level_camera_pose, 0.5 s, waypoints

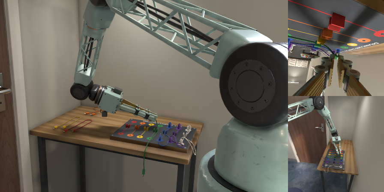R 48 413 1205, 93 37 0, 0 0 100, 9. Base. Camera 1284, 1 25 97, 100 -3 0
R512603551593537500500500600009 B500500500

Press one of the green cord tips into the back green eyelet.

R500604543591528469532500595000
